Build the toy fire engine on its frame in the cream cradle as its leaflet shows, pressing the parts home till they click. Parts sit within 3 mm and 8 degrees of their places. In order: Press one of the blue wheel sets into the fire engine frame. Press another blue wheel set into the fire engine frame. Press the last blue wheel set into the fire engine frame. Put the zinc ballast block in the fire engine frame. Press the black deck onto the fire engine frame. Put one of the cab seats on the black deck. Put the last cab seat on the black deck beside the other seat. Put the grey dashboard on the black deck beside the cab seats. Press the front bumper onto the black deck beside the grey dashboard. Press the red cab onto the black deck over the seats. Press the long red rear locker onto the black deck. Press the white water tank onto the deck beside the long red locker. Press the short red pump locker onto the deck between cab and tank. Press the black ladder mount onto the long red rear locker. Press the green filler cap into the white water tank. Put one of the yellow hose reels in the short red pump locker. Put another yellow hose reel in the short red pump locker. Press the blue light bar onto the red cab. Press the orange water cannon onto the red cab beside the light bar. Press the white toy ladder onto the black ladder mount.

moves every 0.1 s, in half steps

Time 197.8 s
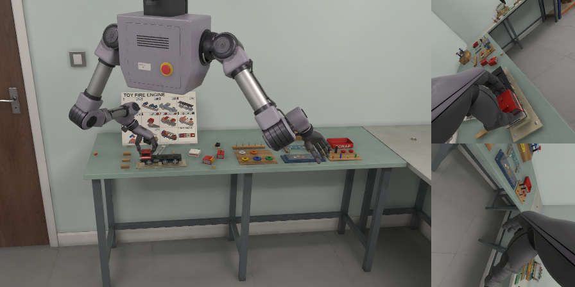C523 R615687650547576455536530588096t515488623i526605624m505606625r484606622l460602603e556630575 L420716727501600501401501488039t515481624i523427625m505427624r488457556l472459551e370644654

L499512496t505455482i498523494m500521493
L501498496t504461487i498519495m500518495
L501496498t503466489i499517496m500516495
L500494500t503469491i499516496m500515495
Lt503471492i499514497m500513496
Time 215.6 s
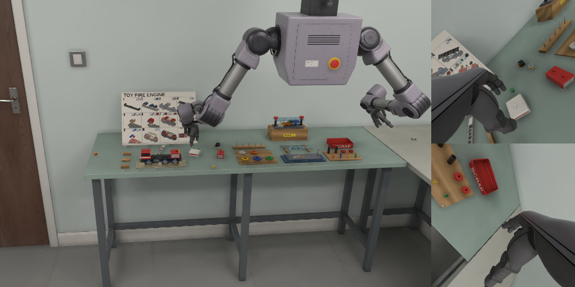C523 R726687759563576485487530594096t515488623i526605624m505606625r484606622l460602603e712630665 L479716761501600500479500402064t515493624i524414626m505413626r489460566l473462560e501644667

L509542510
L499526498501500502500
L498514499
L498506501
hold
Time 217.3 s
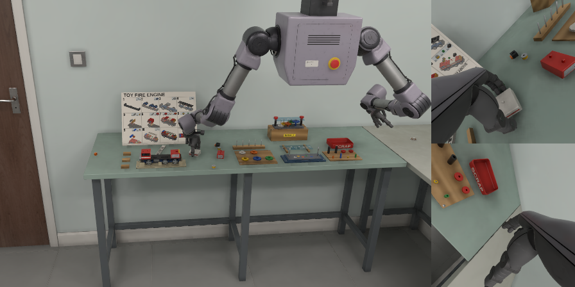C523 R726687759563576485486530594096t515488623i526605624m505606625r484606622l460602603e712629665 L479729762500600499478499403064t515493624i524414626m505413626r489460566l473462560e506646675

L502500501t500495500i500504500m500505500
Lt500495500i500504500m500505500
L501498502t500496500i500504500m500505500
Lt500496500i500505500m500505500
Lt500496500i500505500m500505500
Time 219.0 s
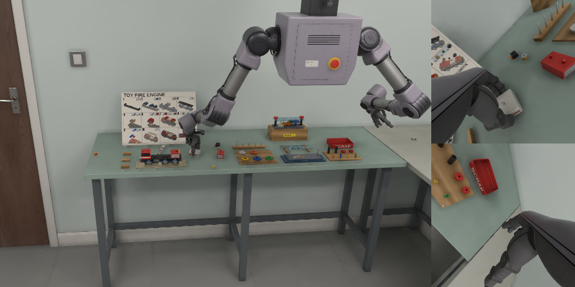C523 R726687759563576485486530594096t515488623i526605624m505606625r484606622l460602603e712629665 L480729762500600499478499403045t515484624i523424626m505424625r489460560l473462555e507646675

L500496500r500499497l500499498
L500484500
L500464500
L498444499r500499499l500499498
L487422489500496500500
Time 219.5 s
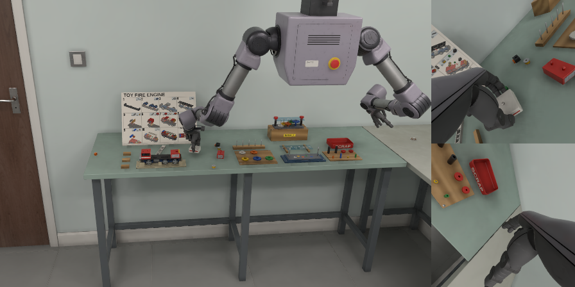C523 R726687759563576485486530594096t515488623i526605624m505606625r484606622l460602603e712629665 L480722762500600499478499403045t515484624i523424626m505424625r488459557l473461553e505645671

L469406473500492500500
L447416453500486500500
L423446435499480498500
L408474418501474498500
L402490414502472499500
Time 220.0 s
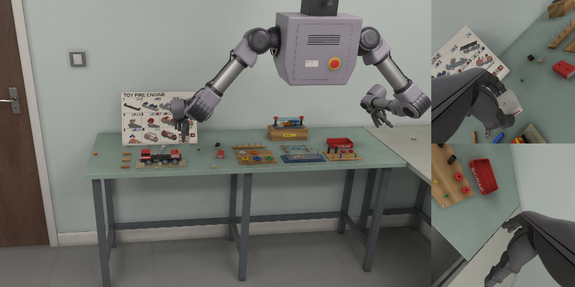C523 R726687759563576485486530594096t515488623i526605624m505606625r484606622l460602603e712629665 L464705748500600500492500400045t515484624i523424626m505424625r488458557l472460551e486632651

L405502415500474500500
L412510425500476500500
L429514441500482500500
L463518467500490500500
L485520485
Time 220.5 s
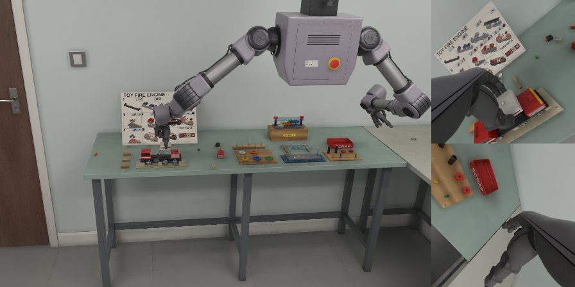C523 R726687759563576485486530594096t515488623i526605624m505606625r484606622l460602603e712629665 L444707731501600500511500401045t515484624i523424626m505424625r488458557l472460551e477619643

L494516495
L495510497498498501500
L497506497
L499504498
hold
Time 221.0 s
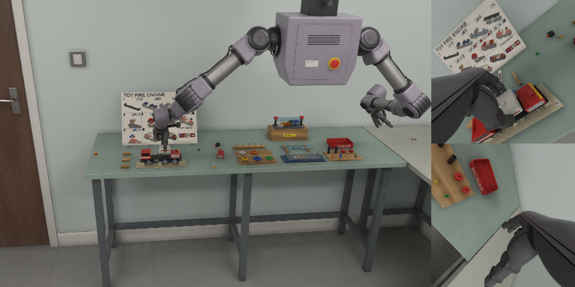C523 R726687759563576485486530594096t515488623i526605624m505606625r484606622l460602603e712629665 L443710730501600499512499401045t515484624i523424626m505424625r488458557l472460551e478621644

hold
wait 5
L499500502500502500500
L499500502500504500500
L499500502
L499502502500502500500
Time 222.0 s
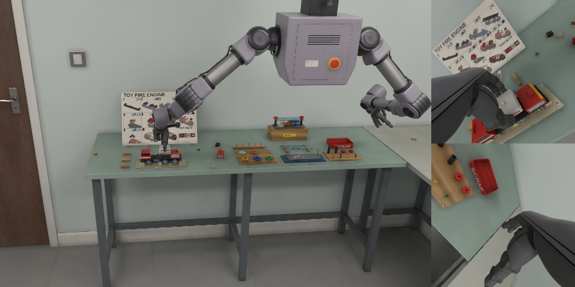C523 R726687759563576485486530594096t515488623i526605624m505606625r484606622l460602603e712629665 L443710730501600499511499401045t515484624i523424626m505424625r488458557l472460551e478621645

L498512501
L500524500
L502530499
L500528500
L500524500
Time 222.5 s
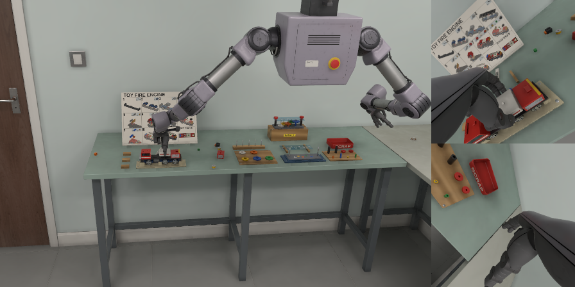C523 R726687759563576485486530594096t515488623i526605624m505606625r484606622l460602603e712629665 L443716730501600499510499401045t515484624i523424626m505424625r488458557l472460551e481626648

L500516500
L500508500
hold
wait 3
L500506500t501474494i499513497m500513496
L501510498t503458486i498521494m500521493r500500501l500500501
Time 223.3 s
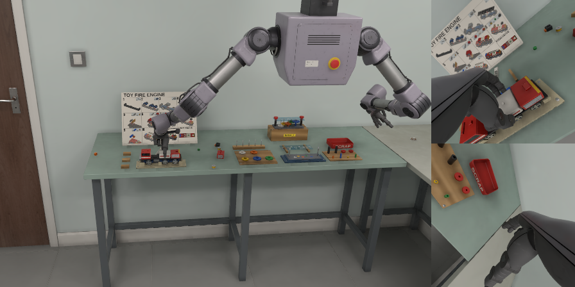C523 R726687759563576485486530594096t515488623i526605624m505606625r484606622l460602603e712629665 L443718731501600499510499401045t515485624i523425625m505425625r488458557l472460551e482627649

L501516498t504451481i498524493m500524492
L503520495t505450481r500499500l500499500
L505526494i498524493m500523491r500499499
L504530493l500500499
L506530492500500500500t505450480l500500499
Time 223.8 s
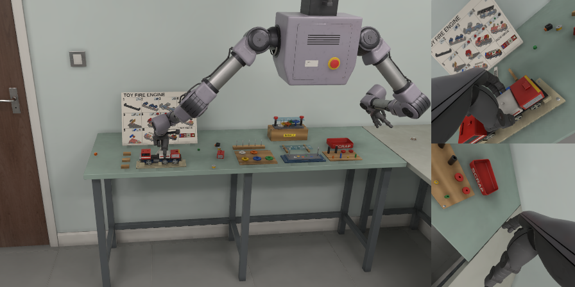C523 R726687759563576485486530594096t515488623i526605624m505606625r484606622l460602603e712629665 L443719731500600500510500400043t515485624i523427625m505427624r488457557l472460552e483628650

hold
hold
L504512493t504456485i498519495m500519494r500500499
L503498495t503461489i499516497m500516496
L501494498t503465491i499514497m500515496
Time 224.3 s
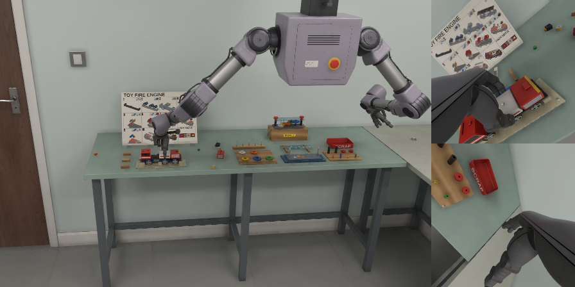C523 R726687759563576485487530594096t515488623i526605624m505606625r484606622l460602603e712630665 L443718731500600499510499400044t515485624i523426625m505426625r488457555l472460551e483628649

L501494498t502468492i499514497m500514496
L500494500t502471494
Lt502473494i499513497m500514496
Lt502474495i499512498m500513496
hold
Lt502475495m500512496
hold
Li499511498
hold
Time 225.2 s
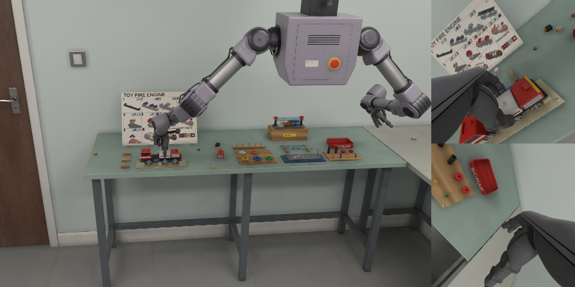C523 R726687759563576485486530594096t515488623i526605624m505606625r484606622l460602603e712629665 L443718731500600500510500401045t515485624i523425625m505426625r488457555l472460551e482627649

Lt502482497i499509498m500509497
L499502498t500494499i500503499m500503499
L499504498t500501500i500499500m500499500
L500504500
Lt500501500i500499500
Lm500499500
Lt500502500i500497500m500497500
Lt500505500i501494500m500492500r500501503l500501502
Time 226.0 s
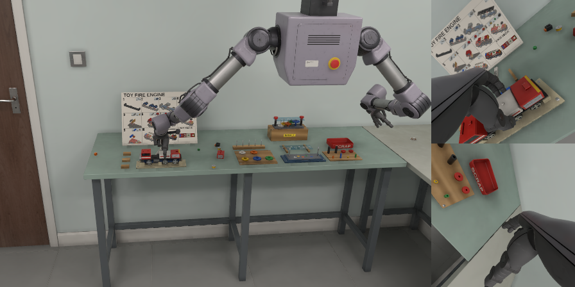C523 R726687759563576485486530594096t515488623i526605624m505606625r484606622l460602603e712629665 L443718731500600500510500400050t515488624i523423625m505423625r488457555l472460551e483628649

Li501494500r500503506l500501504
Lt500499500i500498500m500498500r500502507l500501504
L500488500t500499500i500497500m500498500r500502506l500501505
L502470499t500501500i500496500m500497500r500500505l500501504
L523458508500502500500m500496500l500501504
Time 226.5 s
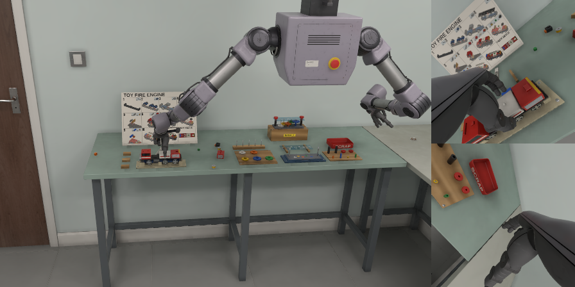C523 R726687759563576485486530594096t515488623i526605624m505606625r484606622l460602603e712629665 L443715731500600500510500400059t515490624i524416625m505416625r489460564l473461557e481625647

L558458521500506500500r500500502
L591470534500508500500
L612486541502510499500
L623494546502510499500
L623498546500510500500
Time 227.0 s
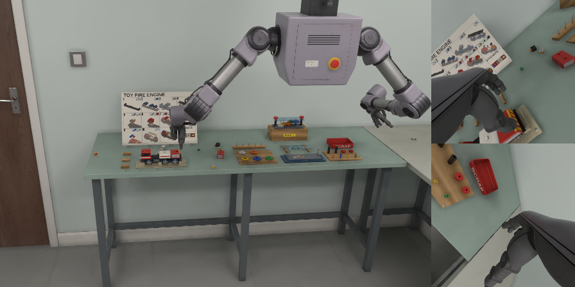C523 R726687759563576485487530594096t515488623i526605624m505606625r484606622l460602603e712629665 L463709738500600500503500400063t515492624i524414625m505414625r489460566l473462559e489631643

L624500548500510500500
L623502546502512499500
L625502545502512499500
L625504545499510498500
L612518541499510498500
